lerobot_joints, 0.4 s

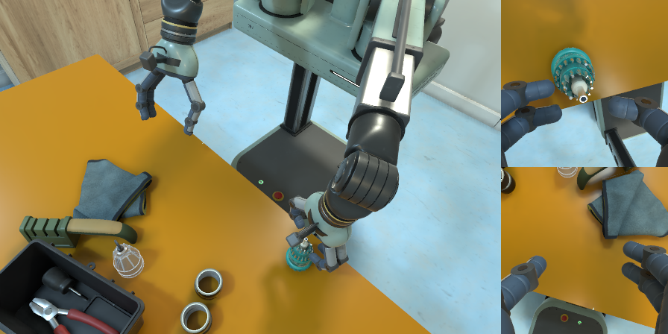R joints -19 103 88 0 -78 90, 616 28 193, 40 14 -91, 33 -94 0, 75, tips 0 -47 146, 12 45 147, -12 45 147. L joints 24 91 146 9 -98 53, 557 355 75, -4 -19 -98, -23 -95 19, 43, tips 0 29 130, 12 -34 135, -12 -28 131. Torso joints 534. Camera 846 456 629, -47 -42 -78, -71 71 5
{"right_j1.pos": -19.3, "right_j2.pos": 102.6, "right_j3.pos": 88.0, "right_j4.pos": -0.2, "right_j5.pos": -77.6, "right_j6.pos": 90.1, "right_grip.pos": 59, "right_thumb_x.pos": 0.0, "right_thumb_y.pos": -46.8, "right_thumb_z.pos": 145.9, "right_index_x.pos": 11.5, "right_index_y.pos": 45.2, "right_index_z.pos": 146.9, "right_middle_x.pos": -11.5, "right_middle_y.pos": 45.4, "right_middle_z.pos": 146.9, "left_j1.pos": 23.9, "left_j2.pos": 91.2, "left_j3.pos": 145.7, "left_j4.pos": 8.8, "left_j5.pos": -97.8, "left_j6.pos": 53.1, "left_grip.pos": 34, "left_thumb_x.pos": 0.0, "left_thumb_y.pos": 29.0, "left_thumb_z.pos": 129.5, "left_index_x.pos": 11.5, "left_index_y.pos": -34.4, "left_index_z.pos": 134.9, "left_middle_x.pos": -11.5, "left_middle_y.pos": -27.6, "left_middle_z.pos": 130.5, "t1.pos": 533.7}

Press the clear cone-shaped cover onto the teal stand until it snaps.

{"right_j1.pos": -10.3, "right_j2.pos": 103.7, "right_j3.pos": 52.5, "right_j4.pos": 0.0, "right_j5.pos": -78.6, "right_j6.pos": 89.9, "right_grip.pos": 60, "right_thumb_x.pos": 0.0, "right_thumb_y.pos": -47.0, "right_thumb_z.pos": 145.9, "right_index_x.pos": 11.5, "right_index_y.pos": 46.1, "right_index_z.pos": 146.9, "right_middle_x.pos": -11.5, "right_middle_y.pos": 45.7, "right_middle_z.pos": 146.9, "left_j1.pos": 17.0, "left_j2.pos": 98.0, "left_j3.pos": 159.0, "left_j4.pos": 5.1, "left_j5.pos": -98.1, "left_j6.pos": 65.8, "left_grip.pos": 32, "left_thumb_x.pos": 0.0, "left_thumb_y.pos": 28.9, "left_thumb_z.pos": 129.6, "left_index_x.pos": 11.5, "left_index_y.pos": -28.4, "left_index_z.pos": 131.0, "left_middle_x.pos": -11.5, "left_middle_y.pos": -27.7, "left_middle_z.pos": 130.4, "t1.pos": 533.9}
